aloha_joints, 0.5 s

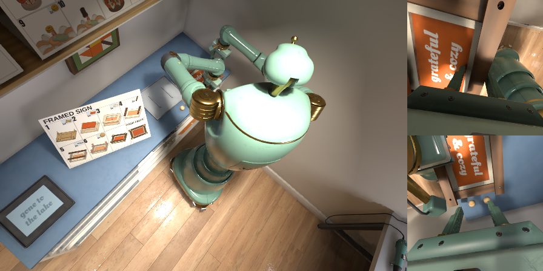R joints 70 -6 -63 55 93 -120 -38, 537 29 913, -1 0 -100, 76 65 0, 57. L joints 76 23 -103 99 92 -86 56, 405 72 812, 0 -1 -100, -76 -65 1, 45. Torso joints 348. Base. Camera -348 482 1986, 34 -27 -90, -11 -96 24
[1.319, 0.404, -1.798, 1.720, 1.606, -1.501, 0.985, 0.41, 1.230, -0.101, -1.099, 0.962, 1.620, -2.089, -0.659, 0.51, 0.348, 0.000, 0.000, 0.000]

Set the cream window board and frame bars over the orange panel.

[1.345, 0.398, -1.800, 1.764, 1.631, -1.528, 1.037, 0.41, 1.230, -0.101, -1.099, 0.961, 1.620, -2.089, -0.659, 0.51, 0.348, 0.000, 0.000, 0.000]
